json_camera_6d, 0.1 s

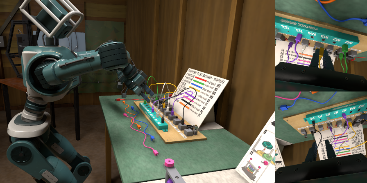R 63 5 1056, 66 66 36, -26 -26 93, 26. L 60 50 1296, 67 67 34, -24 -24 94, 13. Base. Camera 467, 3 -97 -25
{"right": {"position": [0.063, 0.005, 1.056], "rotation": [-0.707, 0.708, 0.002, -0.256, -0.258, 0.932], "gripper": 0.026}, "left": {"position": [0.060, 0.050, 1.296], "rotation": [-0.706, 0.708, -0.002, -0.240, -0.237, 0.941], "gripper": 0.013}, "base": [0.000, 0.000, 0.000]}

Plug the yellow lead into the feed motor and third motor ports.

{"right": {"position": [0.063, 0.005, 1.056], "rotation": [-0.707, 0.707, 0.002, -0.255, -0.257, 0.932], "gripper": 0.026}, "left": {"position": [0.061, 0.050, 1.297], "rotation": [-0.706, 0.708, -0.001, -0.239, -0.238, 0.941], "gripper": 0.000}, "base": [0.000, 0.000, 0.000]}
